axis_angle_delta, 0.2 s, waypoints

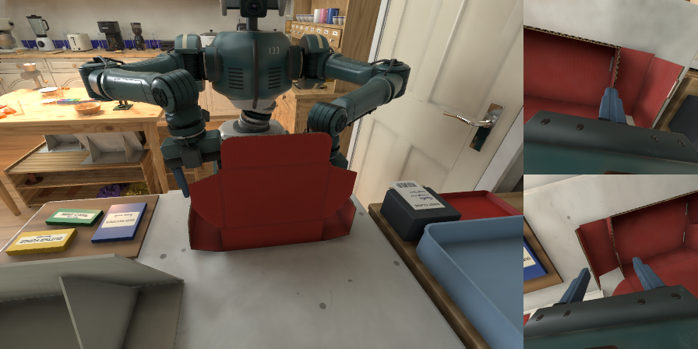R 532 -149 130, 1 14 -99, 1 99 14, 77. L 523 106 65, 0 0 -100, 1 100 0, 0. Base. Camera 981 -83 448, -83 10 -54, 12 99 1

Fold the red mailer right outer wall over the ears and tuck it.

right position: 0.5 -0.8 -3.7; rotation: 0.87 0.48 -0.08 0.5; gripper: 10.0
left position: 0.1 0.1 -2.1; rotation: 0.37 0.92 0.12 0.6
base: -0.1 0.0 0.0
